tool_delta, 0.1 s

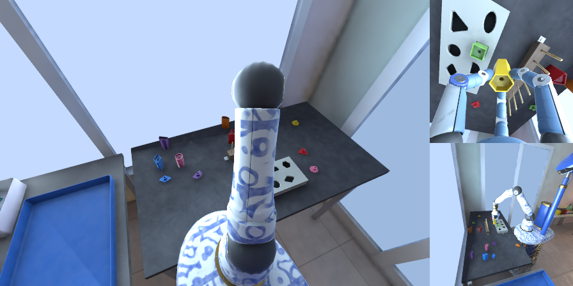R 198 636 527, 0 100 1, -27 -1 96, 31, tips 0 -24 146, 21 12 146, -20 12 145. Base. Camera 803, 0 75 66, 100 0 0

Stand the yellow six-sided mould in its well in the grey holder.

R440481496500500495485t500511495i486492493m513492494
